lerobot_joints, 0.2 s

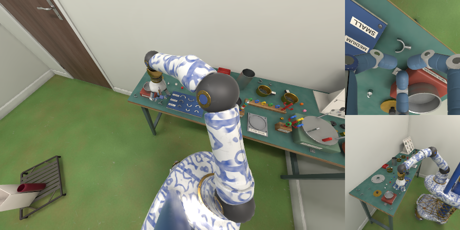R joints -53 42 20 73 -15 67 -38, 303 503 66, 1 0 -100, -37 93 0, 17, tips 0 -17 132, 14 8 132, -14 8 132. Torso joints 420. Base. Camera -6 189 626, 40 28 -87, 58 -82 0
{"j1.pos": -52.8, "j2.pos": 41.7, "j3.pos": 19.7, "j4.pos": 73.1, "j5.pos": -14.7, "j6.pos": 67.4, "j7.pos": -38.1, "grip.pos": 12, "thumb_x.pos": 0.0, "thumb_y.pos": -16.8, "thumb_z.pos": 132.4, "index_x.pos": 13.9, "index_y.pos": 8.1, "index_z.pos": 132.2, "middle_x.pos": -14.2, "middle_y.pos": 7.9, "middle_z.pos": 132.3, "t1.pos": 419.6, "forward.pos": 0.0, "left.pos": 0.0, "turn_left.pos": 0.0}

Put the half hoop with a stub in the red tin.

{"j1.pos": -56.1, "j2.pos": 41.7, "j3.pos": 15.3, "j4.pos": 75.4, "j5.pos": -14.3, "j6.pos": 64.7, "j7.pos": -23.1, "grip.pos": 14, "thumb_x.pos": 0.0, "thumb_y.pos": -18.5, "thumb_z.pos": 132.3, "index_x.pos": 15.8, "index_y.pos": 9.4, "index_z.pos": 132.2, "middle_x.pos": -15.6, "middle_y.pos": 8.5, "middle_z.pos": 131.9, "t1.pos": 419.6, "forward.pos": 0.0, "left.pos": 0.0, "turn_left.pos": 0.0}
